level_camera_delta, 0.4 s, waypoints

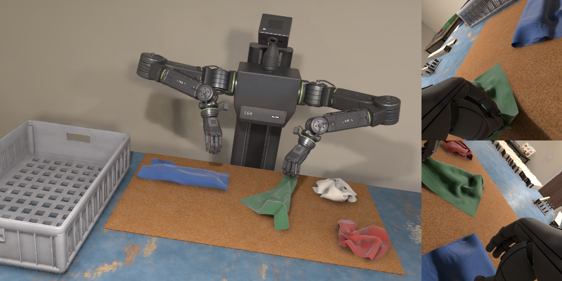R 83 684 1433, 0 100 0, 32 0 -95, 34, tips 13 16 104, 18 63 105, 3 63 105, -10 63 102, -24 65 92. L 366 735 1384, 0 100 0, 73 0 69, 0, tips 16 -39 103, 19 -50 105, 5 -39 106, -10 -38 102, -23 -40 92. Base. Camera 807, 4 41 91, 99 -10 0

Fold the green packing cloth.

R508503491500492500502t500499500i500501501m500501500r500501500l500501500 L500500500t499485493i498510497m499507496r500499500l500500500
